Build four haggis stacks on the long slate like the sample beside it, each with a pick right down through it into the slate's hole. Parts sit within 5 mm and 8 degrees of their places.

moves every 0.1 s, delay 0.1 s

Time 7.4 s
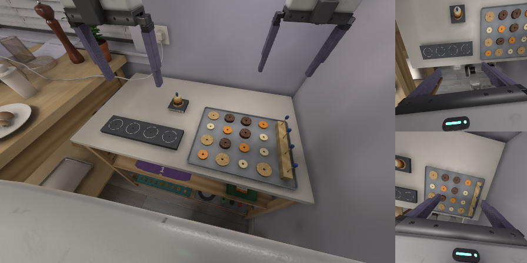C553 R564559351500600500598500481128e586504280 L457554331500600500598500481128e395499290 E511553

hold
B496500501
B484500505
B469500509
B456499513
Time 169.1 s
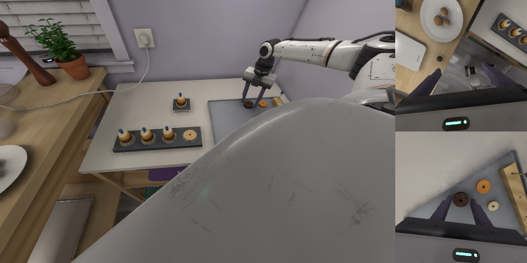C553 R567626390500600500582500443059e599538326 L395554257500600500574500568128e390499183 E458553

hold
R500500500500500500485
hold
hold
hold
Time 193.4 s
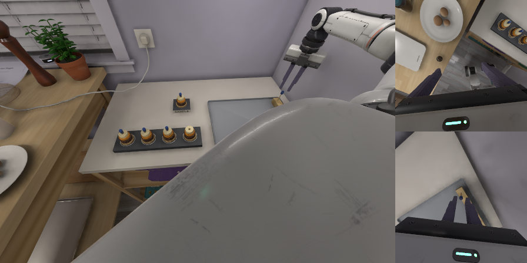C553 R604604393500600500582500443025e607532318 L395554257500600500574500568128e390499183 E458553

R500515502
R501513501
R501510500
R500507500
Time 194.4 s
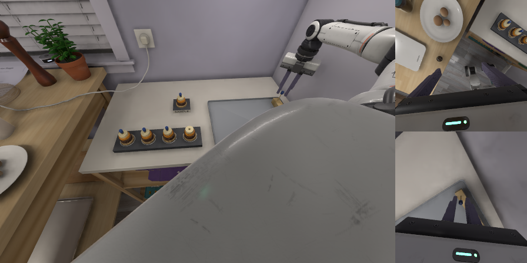C553 R605612394500600500582500443025e606533320 L395554257500600500574500568128e390499183 E458553

hold
hold
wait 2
R500489500500500500504
R499477499
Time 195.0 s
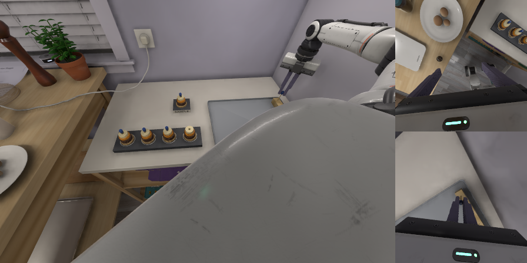C553 R605612394500600500582500443011e606533320 L395554257500600500574500568128e390499183 E458553

R493468496
R485464492
R472472484
R460484477e510495486
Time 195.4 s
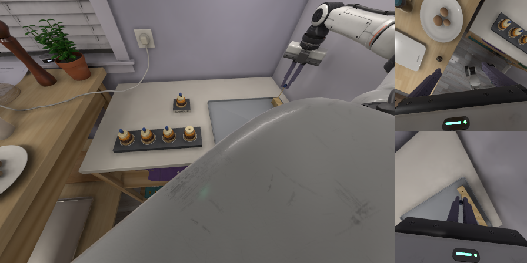C553 R601599392500600500582500443012e608530317 L395554257500600500574500568128e390499183 E458553

R455492473
R454495472
R453497473
R452499473
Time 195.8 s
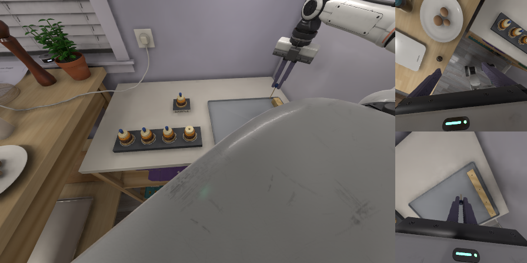C553 R583593381501600501582500443012e612528311 L395554257500600500574500568128e390499183 E458553

R452499472
R452498472
R453499473
R453499474
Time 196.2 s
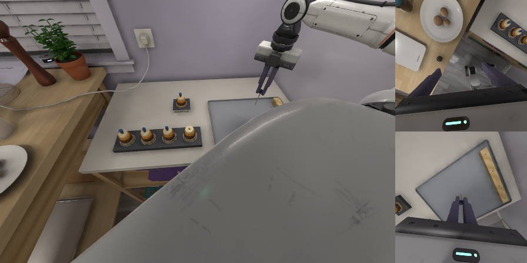C553 R562592368500600500582500443012e611528312 L395554257500600500574500568128e390499183 E458553

R453498473
R453498473
R453498473
R453498473
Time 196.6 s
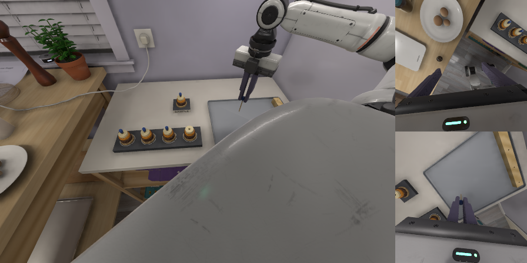C553 R541591356500600500582500443012e606532320 L395554257500600500574500568128e390499183 E458553

R453498473
R454498473e464515529
R454498474e459512528
R454498474e455513526
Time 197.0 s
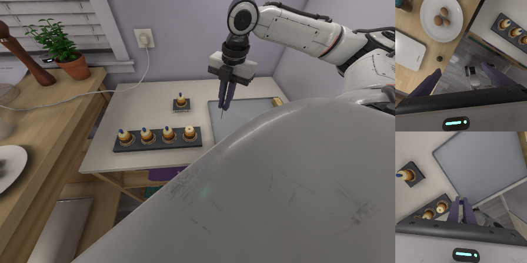C553 R520590344500600500582500443012e592539332 L395554257500600500574500568128e390499183 E458553

R459499476
R465500479
R474501485
R483502490e482501505
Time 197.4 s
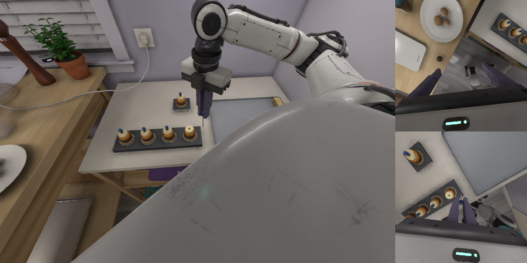C553 R502589333500600500582500443012e573543341 L395554257500600500574500568128e390499183 E458553

R492501495e491497502
Re500496501
hold
hold
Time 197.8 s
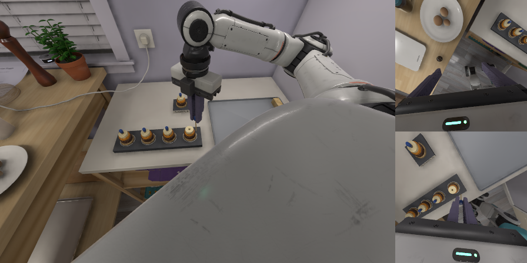C553 R497590331500600500582500443012e569543343 L395554257500600500574500568128e390499183 E458553

R500500500
hold
hold
hold
R494500508499500500500
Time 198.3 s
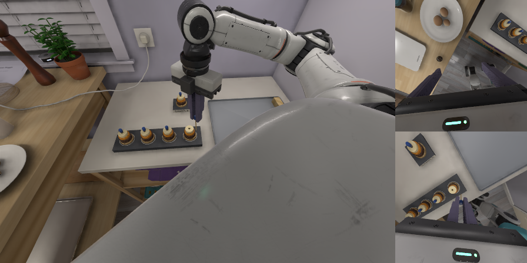C553 R497590331500600500582500443012e569543343 L395553257500600500574500568128e390499183 E458553

R487501515498500501500
R485504517497500502500
R486506516498500502500
R491508510499500501500
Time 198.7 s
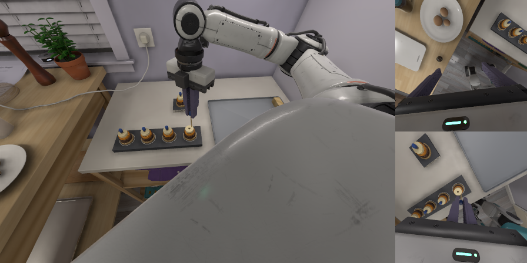C553 R492591337498600496582499443012e566544344 L395553257500600500574500568128e390499183 E458553

R496509503
R499509501
R500510500
R501512500
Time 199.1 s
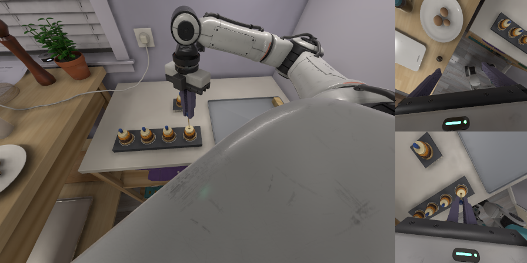C553 R490595338498600496582499443012e564545344 L395553257500600500574500568128e390499183 E458553

R501514500
R500517500
R500519500
R500518500
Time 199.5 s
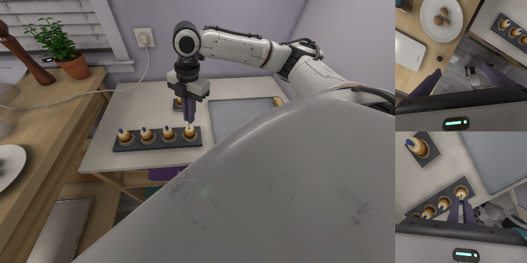C553 R490602338498600495582499443012e566548343 L395553257500600500574500568128e390499183 E458553

R500515500
R500512500
R500509500
R500508500
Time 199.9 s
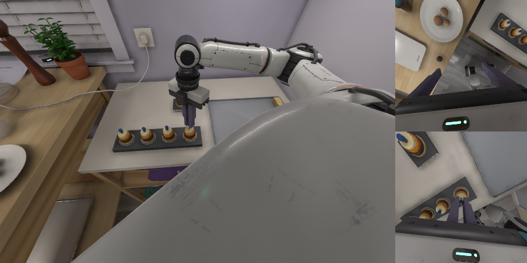C553 R490608338498600495582499443012e566550342 L395553257500600500574500568128e390499183 E458553

R500508500
R500509500
R500508500
R500505500
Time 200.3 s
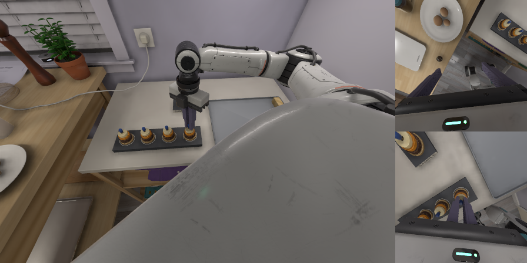C553 R490611338498600496582499443012e567551342 L395553257500600500574500568128e390499183 E458553

R500503500
hold
hold
R500501500
R500500500500500500513
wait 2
R500499500
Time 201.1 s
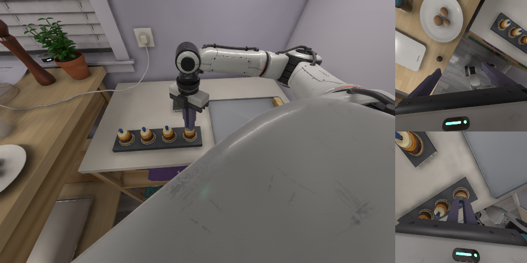C553 R490611338498600496582499443022e567551342 L395553257500600500574500568128e390499183 E458553

hold
hold
hold
R500491500
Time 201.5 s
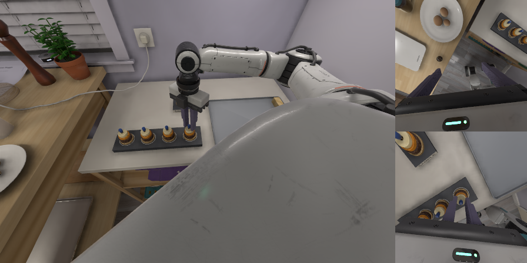C553 R490611338498600496582499443025e567551342 L395553257500600500574500568128e390499183 E458553

R500479500501500500500
R500467500502500499500
R500460499502500498540
R500460497502500499540
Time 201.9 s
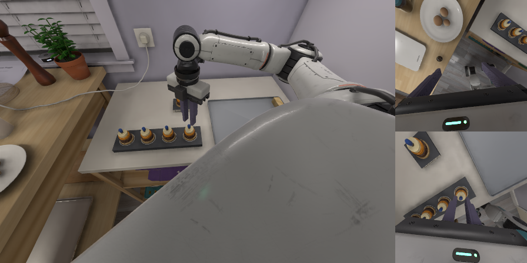C553 R490600338498600498582500443025e566549343 L395553257500600500574500568128e390499183 E458553

R501465496501500499540e494482503
R501474495501500499540e496479503
R501483496501500499540e497482502
R500492498500500499540e499491501
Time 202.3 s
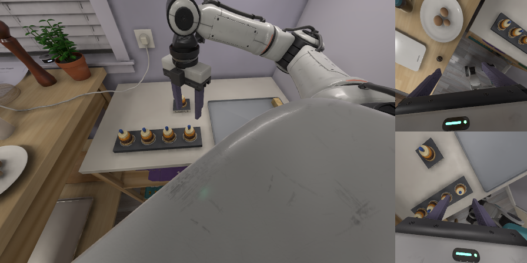C553 R491587336500600500582500443081e563541345 L395554257500600500574500568128e390499183 E458553

R500497499500500500536
R500501500
hold
hold
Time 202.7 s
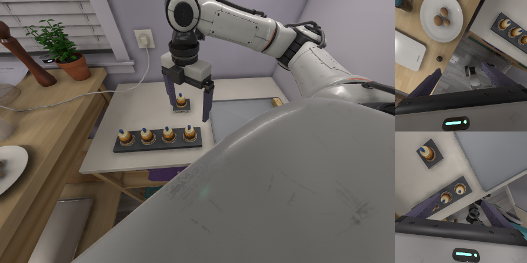C553 R491586336500600500582500443128e563540345 L395555257500600500574500568128e390499183 E458553

hold
hold
hold
hold
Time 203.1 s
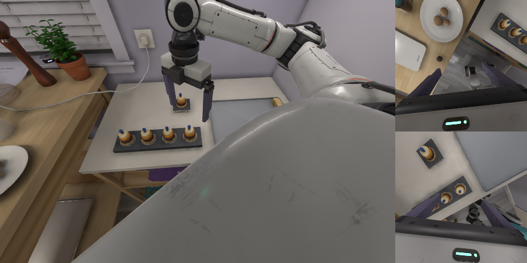C553 R491586336500600500582500443128e563540345 L395555257500600500574500568128e390499183 E458553

hold
hold
hold
hold
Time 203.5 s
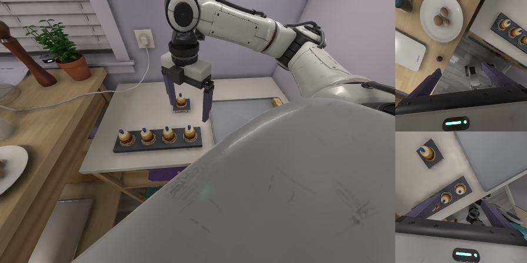C553 R491586336500600500582500443128e563540345 L395555257500600500574500568128e390499183 E458553

done
